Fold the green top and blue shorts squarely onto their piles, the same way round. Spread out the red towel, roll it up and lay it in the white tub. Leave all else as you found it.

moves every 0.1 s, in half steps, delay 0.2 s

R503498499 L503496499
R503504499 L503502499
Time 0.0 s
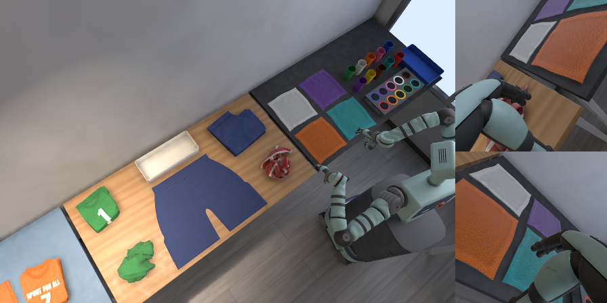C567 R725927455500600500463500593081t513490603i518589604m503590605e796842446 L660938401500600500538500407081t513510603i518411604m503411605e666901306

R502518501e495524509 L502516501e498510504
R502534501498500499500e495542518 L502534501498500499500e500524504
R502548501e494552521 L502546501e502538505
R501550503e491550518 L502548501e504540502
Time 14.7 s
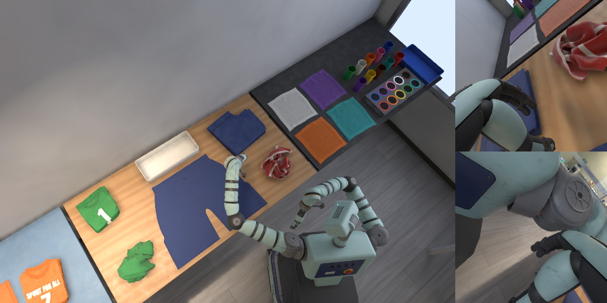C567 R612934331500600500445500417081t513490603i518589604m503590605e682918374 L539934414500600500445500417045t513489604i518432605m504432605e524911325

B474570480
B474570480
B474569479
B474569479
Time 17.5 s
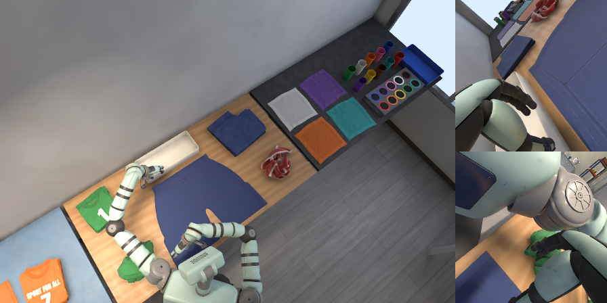C567 R462935294500600500419500441081t513490603i518589604m503590605e546918310 L423935397500600500419500441045t513489604i518432605m504432605e380911319

B495515496
B495511496
B496507497
B498504499
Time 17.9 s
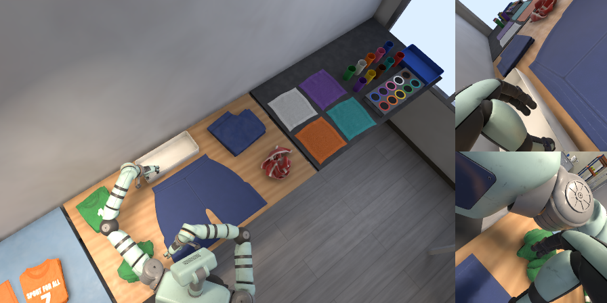C567 R456935294500600500418500442081t513490603i518589604m503590605e540918309 L418935397500600500418500442045t513489604i518432605m504432605e375911320

hold
hold
hold
hold
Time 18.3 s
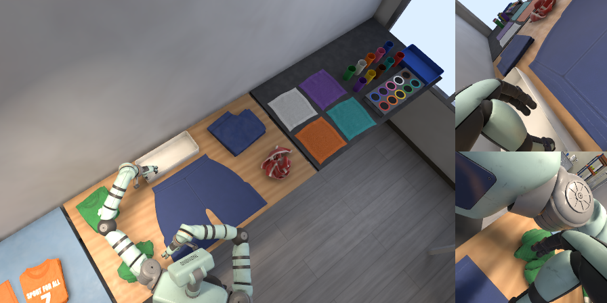C567 R454934294500600500418500443081t513490603i518589604m503590605e539918309 L417934397500600500418500443045t513489604i518432605m504432605e374911319

hold
R504516488t500504501i500497501m500496500 L508516484
R510536480t500509501i500491501m500491500 L516536472
R512542477t500511501i500489501m500488500 L519540467
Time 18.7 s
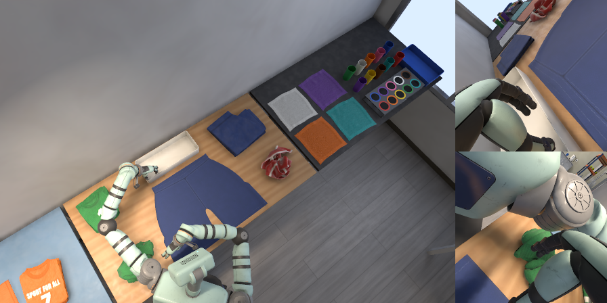C567 R454935294500600500418500443081t513490603i518589604m503590605e539919309 L417935397500600500418500443045t513489604i518432605m504432605e372912318

R511542479t500513500i500488500m500488500 L517540466
R511542479500498500500t500511500i500490500m500488500 L516540468500498500500
R509540478t500503500i500499500m500499500 L515540470
R505540485t501516499i500490499m500494499 L510540480
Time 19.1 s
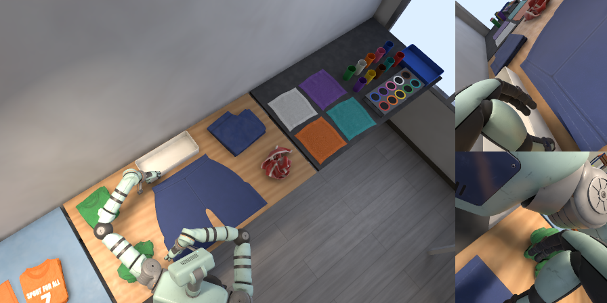C567 R457945289500600500418500443060t513503605i518575606m503576605e542927308 L421945390500600500418500442045t513489604i518432605m504432605e368911313

R503542495t500504500i500496500m500496500 L504540493
R501540498i500496500m500495500 L501540498
R501540498 L501540498
R501540498 L501540498
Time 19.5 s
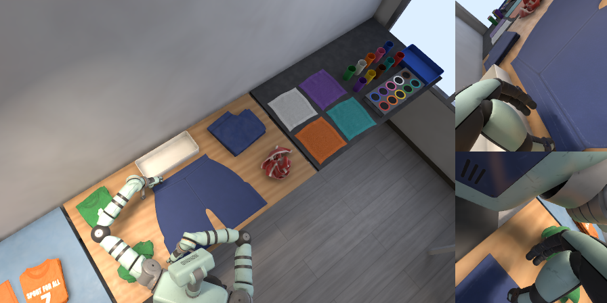C567 R458954287500600500419500442043t513514604i518568605m503570605e544931308 L422954387500600500419500442045t513489604i518432605m504432605e367912311

R501538498 L502536496
R502526496 L502524496
R502514496 L501514498
R501512498 L501510498
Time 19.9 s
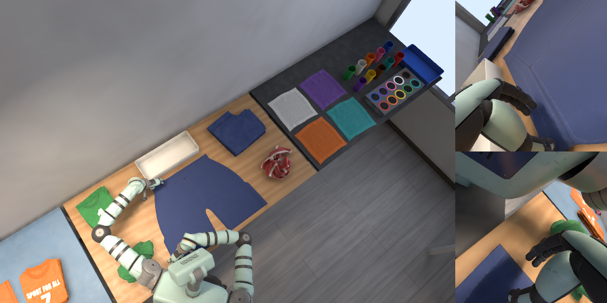C567 R457963287500600500419500442045t513511605i518568606m504568605e545937307 L422963387500600500419500442045t513489604i518432605m504432605e366915312

R501510498 L501508498
R501504498 L501504498
hold
hold
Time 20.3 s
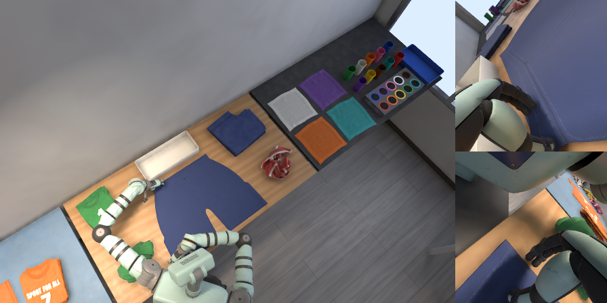C567 R457967287500600500419500442045t513511605i518568606m504568605e545939306 L422967387500600500419500442045t513489604i518432605m504432605e366917312

hold
R502498496 L500496496
R502500496 L500498496
R501502498 L501500498
R501504498
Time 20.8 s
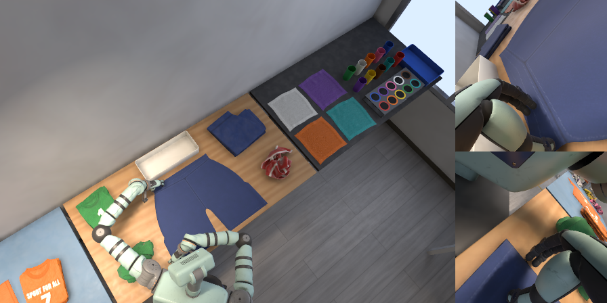C567 R458967287500600500419500442045t513511605i518568606m504568605e545939306 L422967387500600500419500442045t513489604i518432605m504432605e366917312

R501504498 L502498496
R501502498 L502498496
R502502496
R502502496 L501498498
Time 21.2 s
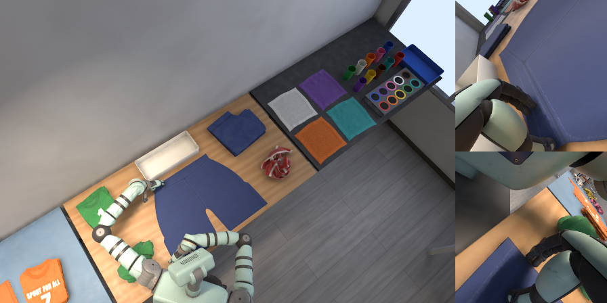C567 R457968287500600500419500442045t513511605i518568606m504568605e545940306 L422968387500600500419500442045t513489604i518432605m504432605e366917312

R501502498
R501502498 L501498498
R501504498 L502500496
hold
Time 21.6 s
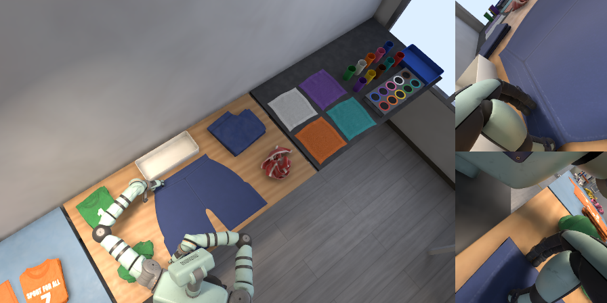C567 R458969287500600500419500442045t513511605i518568606m504568605e546940306 L422968387500600500419500442045t513489604i518432605m504432605e366917312

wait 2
L501498498
hold
R501502498 L501500498
hold
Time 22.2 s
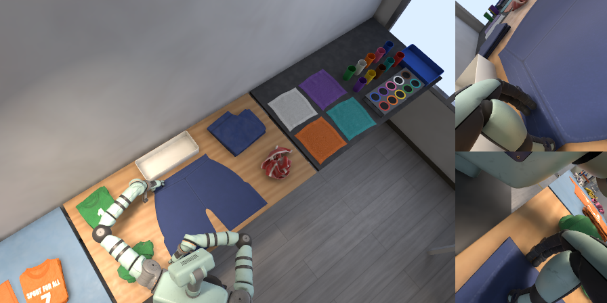C567 R458969287500600500419500442045t513511604i518568606m504568605e545940306 L422969387500600500419500442045t513489604i518432605m504432605e366917312

L501500498
hold
R501504498
L499500497
L501502498m500499500
Lt499500500
hold
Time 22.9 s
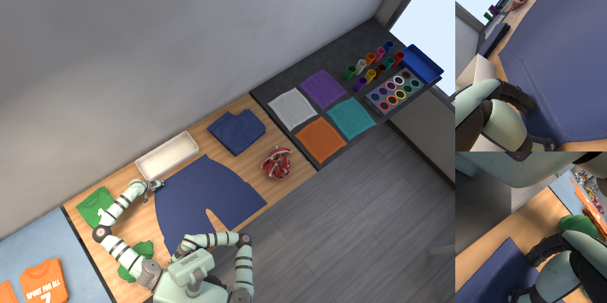C567 R458969287500600500419500442045t513510604i518568606m503568605e545940306 L422969387500600500419500442045t513489604i518432605m504432605e366918312

hold
Rt500504500i500495500m500495500 Lt500495500i500505500m500505500
R501502498
Ri500495500m500495500 L499502497t500495500i500505500
Rt500505500i500494500m500495500 Lt500496500i500505500m500505500
Ri500494500m500495500 Lt500496500i500505500
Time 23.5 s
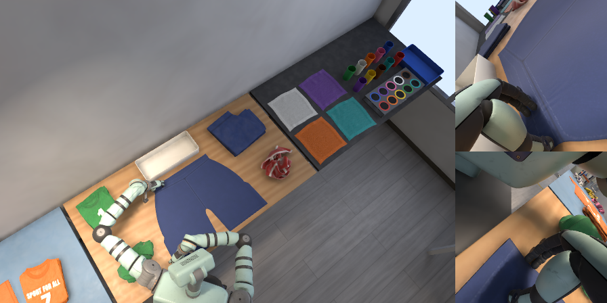C567 R458969287500600500419500442041t512511604i518564606m503564605e545940306 L423969387500600500419500442039t513486604i518435605m504435605e366918312

Ri500494500m500495500 L499504497t500496500i500505500m500505500
R500504500t501505500i500494500m500495500 Lt500496500i500506500m500505500
Rt501506500i500494500m500495500 Lt500496500i500506500m500505500
Ri500493500m500495500 Lt500496500i500506500m500505500
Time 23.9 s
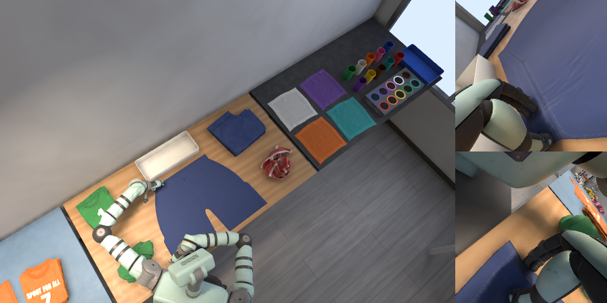C567 R458969287500600500419500442033t512512605i518557606m504558605e545940306 L423969387500600501419501442032t513483605i518438606m504439605e366918312

Rt500506500i500493499m500495500 Lt500495500i500507500m500505500
R501502498t500502500i500493499m500495500 Lt500495500i500507500m500505500
Ri500493500m500495501 L498502499t500495500i500508499m500505500
Ri500495500m500495500 Lt500495500i500509499m500505500
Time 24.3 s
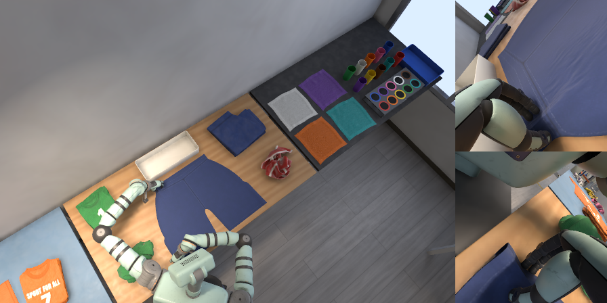C567 R458969287500600500419500442027t512513605i518551606m504553605e545940306 L423969387500600501419501442024t513480605i518443606m504443605e366918312

R501504498i500494500m500495500 L499504497t499495500i500508499m500506500
R501504498i500493499m500495500 Lt499494500i500507500m500505500
Ri500493498m500495500 Lt499494500i500501500m500505500
Rm500495500 Lt500493499i500500499m500506499
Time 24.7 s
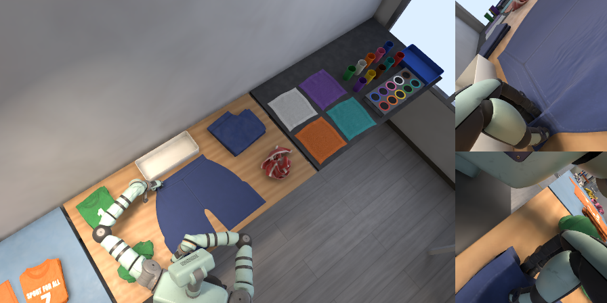C567 R458969287500600500419500442022t512512605i518545606m504547605e545940306 L423969387500600500419501442013t513475605i518449606m504449605e366918312

Ri500497499m500494500 Lt500493499m500506499
Rm500495500 L499502497t499493499m500504499
Rt501513498i499498499m500498498 Lm500501499
Rt503528493i498489494m501494495 L498504499t501486495i499509497m500506497
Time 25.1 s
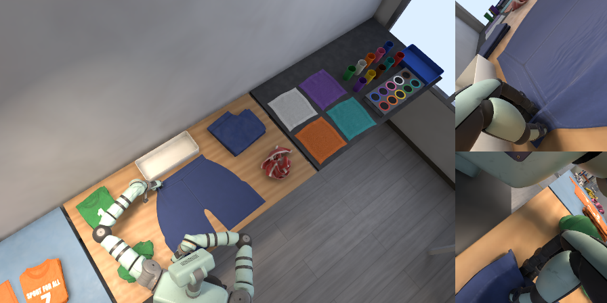C567 R458969287500600500419500442015t512512605i518539604m503541606e545940306 L423969387500600500419500442007t514470605i518450605m504452606e366918312

R501504498t504540485i497481488m501490493 Lt503473487i499518493m500511495
Rt505537484i497481488m501489494 Lt505465478i499524488m501515492
Lt504466479m501514493
Rt507533485m501489494
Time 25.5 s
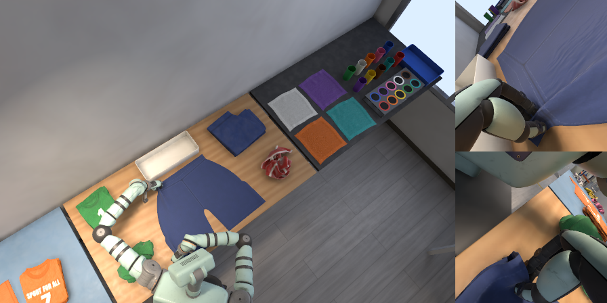C567 R458969287500600500419500442001t510523603i517535602m504539604e545940306 L422969387500600500419500442002t514467605i519452605m503453605e366918312

Rt507535484i497481487m502487493
Rt507536484
hold
Rt508536483
Rt508537483
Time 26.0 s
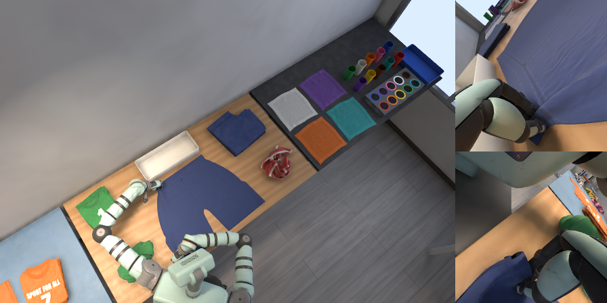C567 R458969287500600500419500442000t509524604i517535603m503539606e546940306 L422969387500600500419500442001t514467604i517452605m504454605e366918312

hold
hold
Rt508537482
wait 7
R501502498
hold
hold
hold
R504490502 L501494498
R507474504 L503486499
R509466505 L504478500
R509464505 L504476500
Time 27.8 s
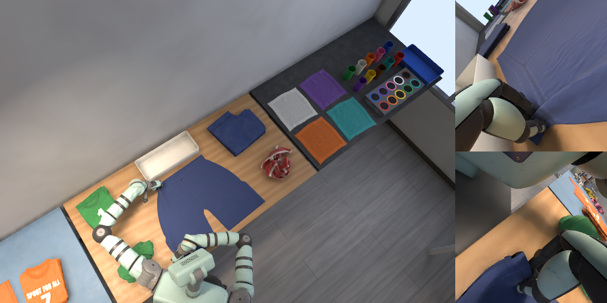C567 R458968288500600500419500442000t509525604i517536603m503539606e546939306 L422969387500600500419500442001t514467604i517452605m504454605e366917312

R510464503 L503476499
R512462504 L504476500
R516458508 L505478503
R521452513 L505482503
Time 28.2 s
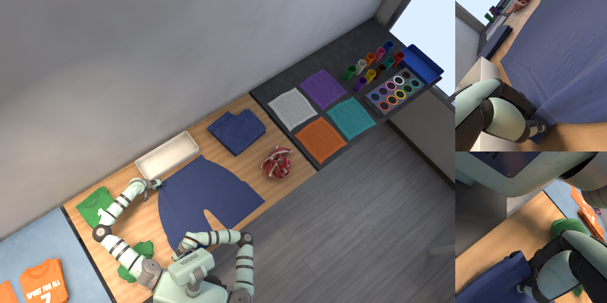C567 R460961289500600500419500442000t509525604i517536603m503539606e547936307 L423965388500600500419500442001t514467604i517452605m504454605e367917312

R521450515 L507482504
R520448514 L508482502
R522448514 L508482502
R522450514 L507480504
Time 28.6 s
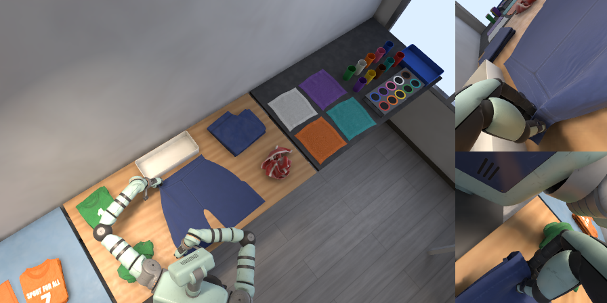C567 R464951292500600500419500442000t509525604i517536603m503539606e550929307 L424961389500600500419500442001t514467604i517452605m504454605e368916313

R522450514 L507480504
R522448514 L507480504
R522448514 L508480502
R521450515 L510482503
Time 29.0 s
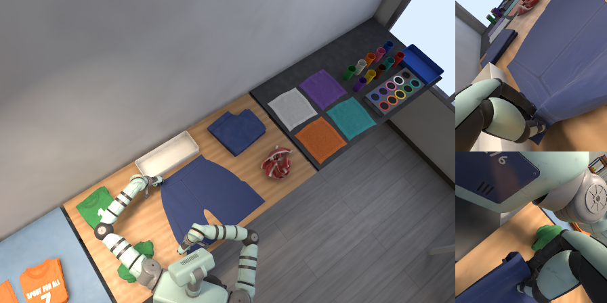C567 R468940296500600500419500442000t509525604i517536603m503539606e553922307 L426957390500600500419500442001t514467604i517452605m504454605e369916315

R527454518 L509482505
R534458522 L509484505
R535462524 L509482505
R535460524 L510482503
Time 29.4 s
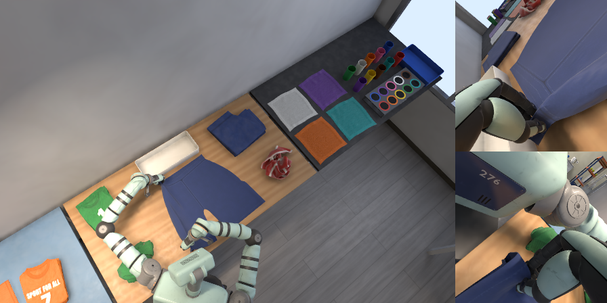C567 R473930300500600500419500442000t509525604i517536603m503539606e556915306 L428954391500600500419500442001t514467604i517452605m504454605e370916317

R535460524 L510484503
R536460523 L509484505
R536460523 L509484505
R531464522 L509484505
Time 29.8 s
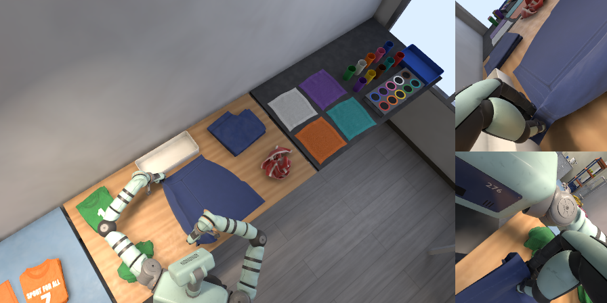C567 R481921306499600500419499442000t509525604i517536603m503539606e561910305 L429951393500600500419500442001t514467604i517452605m504454605e372916319

R521476513 L506490501
L503494499
hold
hold
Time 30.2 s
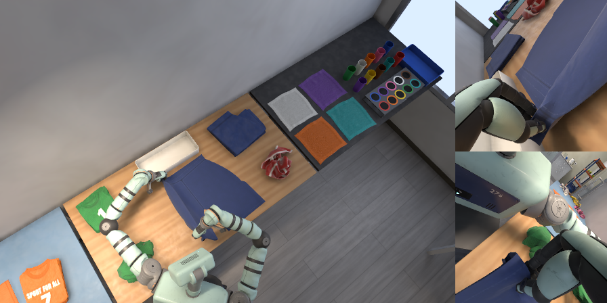C567 R487914311500600500419499442000t509525604i517536603m503539606e564904303 L431949394500600500419500442001t514467604i517452605m504454605e374917320

hold
hold
hold
B504497500
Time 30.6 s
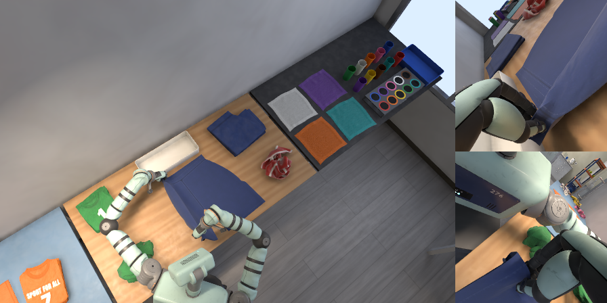C567 R487915311500600500419500442000t509525604i517536603m503539606e564904303 L431949394500600500419500442001t514467604i517452605m504454605e374917320

B514489500
B526479500
B535471500
B541466500
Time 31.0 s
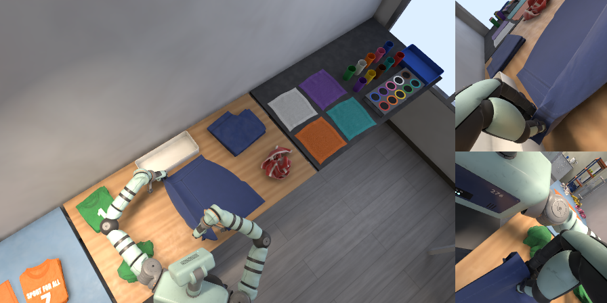C567 R488914312500600500419501442000t509525604i517536603m503539606e566904304 L433948395501600500419501442001t514467604i517452605m504454605e377917322

B542465500
B539468500
B531474500
B521482500
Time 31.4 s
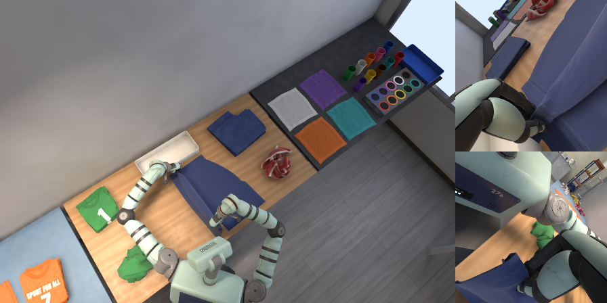C567 R509915326499600499419499442000t509525604i517536603m503539606e585905317 L453949409500600500419499442001t514467604i517452605m504454605e395917335

B510492499
hold
hold
hold
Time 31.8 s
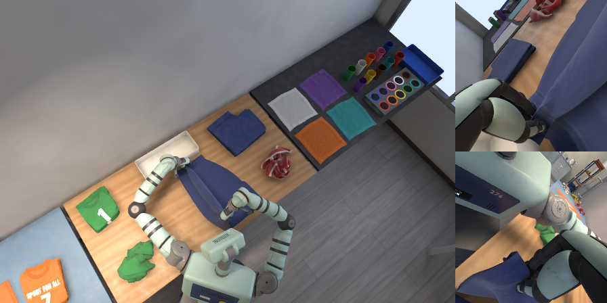C567 R520915332499600500419499442000t509525604i517536603m503539606e596904324 L464949416499600500419499442001t514467604i517452605m504454605e405916341

hold
hold
hold
hold
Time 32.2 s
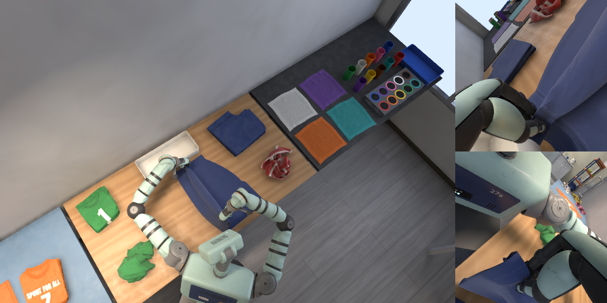C567 R519915332500600500419500442000t509525604i517536603m503539606e596904323 L463949415500600500419500442001t514467604i517452605m504454605e406917341

hold
hold
hold
hold
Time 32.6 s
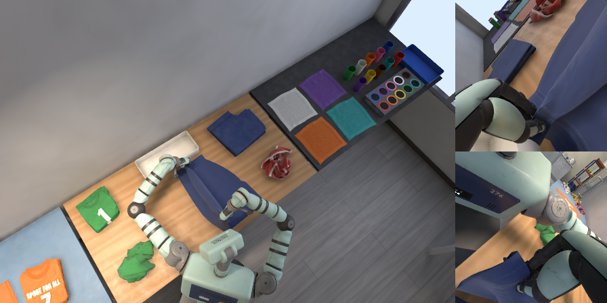C567 R519915332500600500418500442000t509525604i517536603m503539606e596904323 L463949415500600500419500442001t514467604i517452605m504454605e406916341

hold
hold
hold
hold
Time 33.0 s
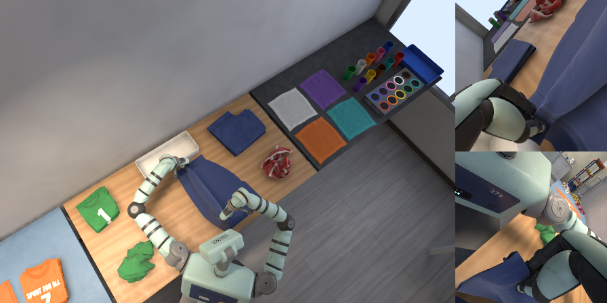C567 R519915332500600500418500442000t509525604i517536603m503539606e596904323 L463949415500600500419500442001t514467604i517452605m504454605e406917341

hold
hold
hold
hold
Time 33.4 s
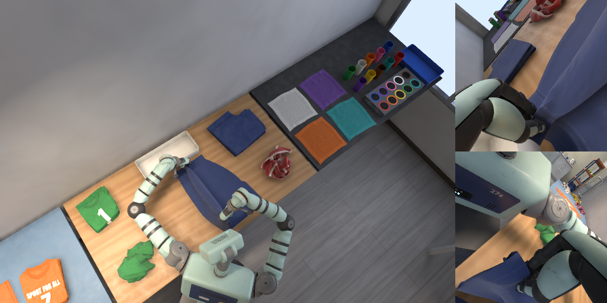C567 R519915332500600500418500442000t509525604i517536603m503539606e596904323 L463949415500600500419500442001t514467604i517452605m504454605e406917341

hold
hold
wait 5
R518500513499500502500 L505498503499500502500
R534504531497498505500 L508500511497498505500
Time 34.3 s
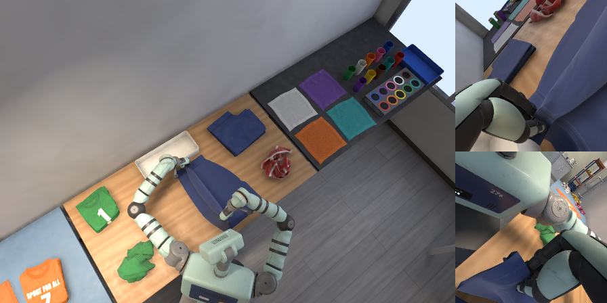C567 R519915332500600500418500442000t509525604i517536603m503539606e596904323 L463949415500600500419500442001t514467604i517452605m504454605e406917341

R540506536497498505500 L511502514496498507500
R538506535497498505500 L511500514497498505500
R537504534497498505500 L510500512497498505500
R537504534496498504500 L510500512497498505500
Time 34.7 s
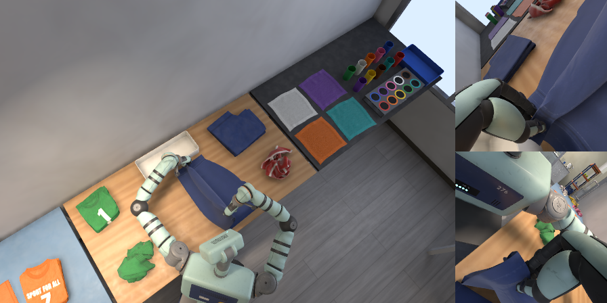C567 R526916339496600498419496441000t509525604i517536603m503539606e599906322 L465950418496600497419496441001t514467604i517452605m504454605e409917344

R537504532497498505500 L510500512497498505500
R537506532498498504500 L510502512497498505500
R537516530498498504500 L511504510496498507500
R535526524498498504500 L512506508496498507500
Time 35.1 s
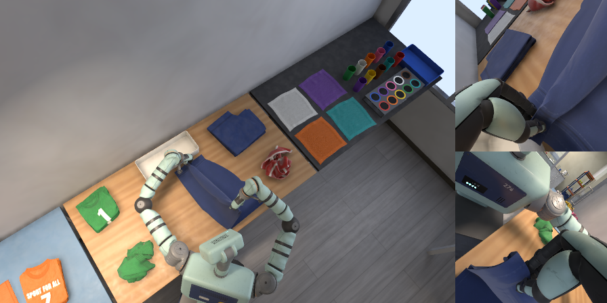C567 R534918348492599494421490440000t509525604i517536603m503539606e602906321 L467951422492600494421491440001t514467604i517452605m504454605e415919349

R534530522498498504500 L512506506496496507500
R534530522498498504500 L511508505496498507500
R534530522498498504500 L511508505496498507500
R532530521498498504500 L512508506496498507500
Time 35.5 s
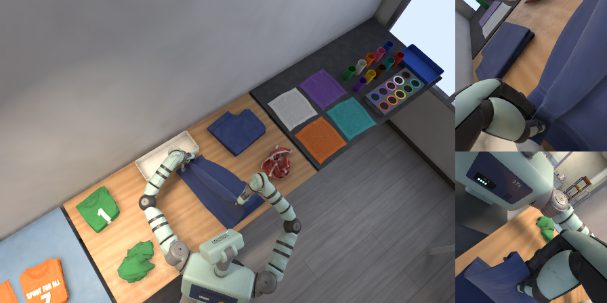C567 R542925354489599492422486439000t509525604i517536603m503539606e605909320 L469953424487599491422484439001t514467604i517452605m504454605e419919353

R532530521498498504500 L512508506497498505500
R534532522498498504500 L512508504497498505500
R534530522498498504500 L512506504496498507500
R532530521498498504500 L512506506496498507500
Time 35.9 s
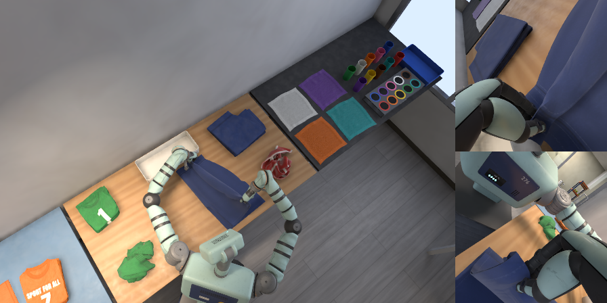C567 R549933360485598490424482438000t509525604i517536603m503539606e606912320 L471956426483598488424479438001t514467604i517452605m504454605e424920355

R527534518498500504500 L511508505496498507500
R524538514498500504500 L509508505496498507500
R523540512498498504500 L510508503496498507500
R523540512498498504500 L510508503496498507500
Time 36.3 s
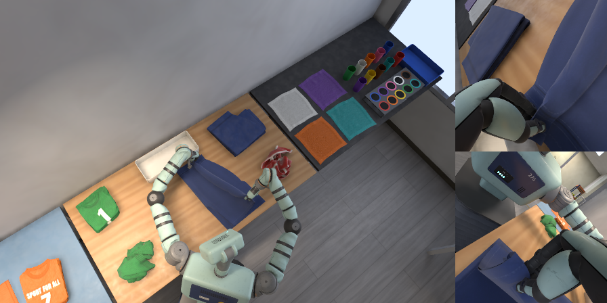C567 R554940364483598488425479438000t509525604i517536603m503539606e606914320 L473958427478596484426473438001t514467604i517452605m504454605e428920357

R522538514498498504500 L508508502496500507500
R522538514498498504500 L507508504496500507500
R521540513498498504500 L509508505496498507500
R521540511498498504500 L510506503498498508500
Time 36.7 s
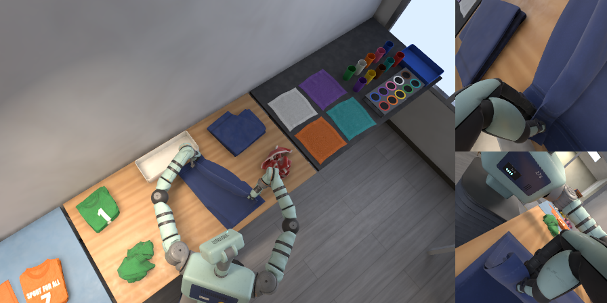C567 R559949368480597485426475437000t509525604i517536603m503539606e604917322 L475961428474595481428468439001t514467604i517452605m504454605e433921359

R523540512498500504500 L508506502498498508500
R521536511498500504500 L508506502497498505500
R512520504 L504502500498500504500
R503504495
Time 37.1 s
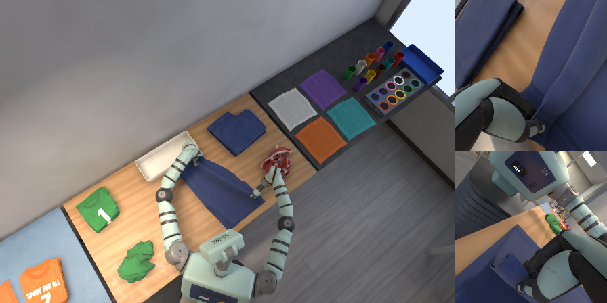C567 R564959372476596483428471437000t509525604i517536603m503539606e599920324 L476963430469593478431462438001t514467604i517452605m504454605e439921361

R500498491 L500496496
hold
hold
hold
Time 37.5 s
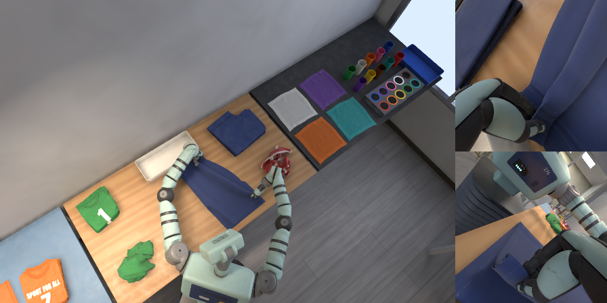C567 R565961373476596483428471437000t509525604i517536603m503539606e596921325 L477964430468592478431461439001t514467604i517452605m504454605e441921362

hold
R498502486 L500498496
R496506482 L502500496
R497508480
R496508482 L502500496
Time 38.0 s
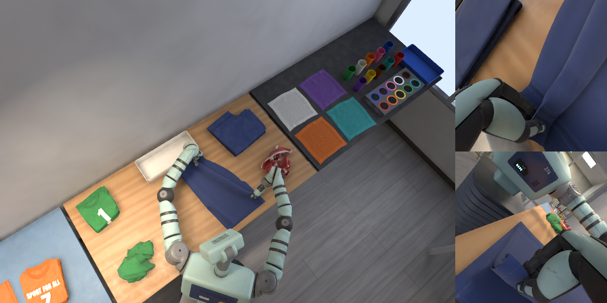C567 R565961372476596483428471437000t509525604i517536603m503539606e597922325 L477964430468592478431461439001t514467604i517452605m504454605e441921362

R496508482 L503500495
R496508482 L503500495
R496506482 L502500496
R496506482 L502500496
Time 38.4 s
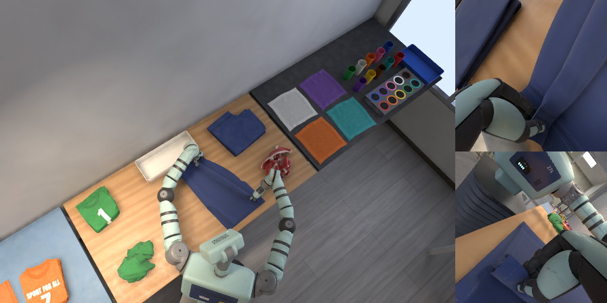C567 R564964370476596483428471437000t509525604i517536603m503539606e602924323 L477965430468592478431461439001t514467604i517452605m504454605e441922362

R497502487
R499500493
hold
hold
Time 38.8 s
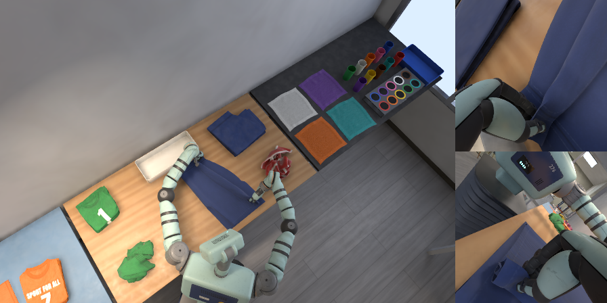C567 R563965368476596483428471437000t509525604i517536603m503539606e604926321 L477966430468592478431461439001t514467604i517452605m504454605e441922362

R486474484 L496488491502500496500
R470450476 L490480488503500495500
R464440473500502500500 L485474486503502495500
R464440473 L485474486503502495500
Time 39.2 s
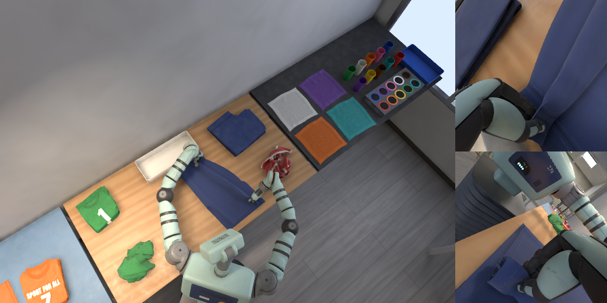C567 R560960366476596483428471437000t509525604i517536603m503539606e606925321 L476964429470593479430463438001t514467604i517452605m504454605e438922361

R464440473499502502500 L488476487503502495500
R463440475 L488478487503502495500
R465442476499502502500 L487476487503502495500
R464444473497502501500e491496504 L487476487503502495500
